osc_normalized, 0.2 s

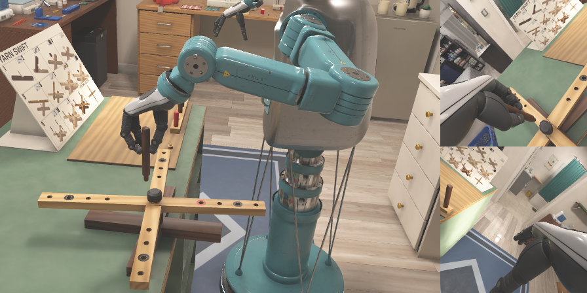R 348 -419 1016, 0 0 -100, 100 0 0, 96, tips 15 -12 123, 21 106 124, 4 106 125. L 345 577 1011, -2 0 -100, -100 0 2, 8, tips 15 -34 125, 23 -55 125, 6 -59 126. Base. Camera 75 1348 1436, 14 -88 -46, -98 -19 8

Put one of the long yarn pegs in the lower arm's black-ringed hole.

[0.000, 0.000, 0.000, 0.000, 0.000, 0.000, -1.00, 0.000, 0.000, 0.000, 0.000, 0.000, 0.000, 0.000, 0.000, 0.000, -0.089, 0.288, -0.021, -0.010, -0.004, 0.051, 1.00, 0.000, 0.000, 0.000, 0.000, 0.000, 0.000, 0.000, 0.000, 0.000, 0.000, 0.000, 0.000]
